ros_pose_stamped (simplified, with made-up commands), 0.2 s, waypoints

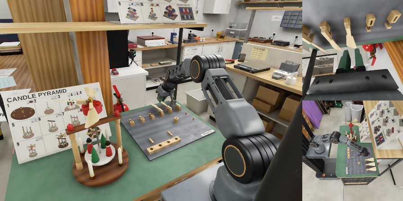R 712 -121 128, 45 9 -89, -14 99 3, 15. Base. Camera -103 389 622, 78 -42 -47, -47 -88 2
pose: {position: {x: 0.7120, y: -0.1209, z: 0.1277}, orientation: {x: -0.062, y: 0.970, z: 0.032, w: 0.233}}
gripper: {position: 0.0151}
base: {forward: 0.0000, left: 0.0000, turn_left: 0.000}

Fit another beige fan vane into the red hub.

pose: {position: {x: 0.7117, y: -0.1233, z: 0.0898}, orientation: {x: -0.027, y: 0.979, z: 0.004, w: 0.203}}
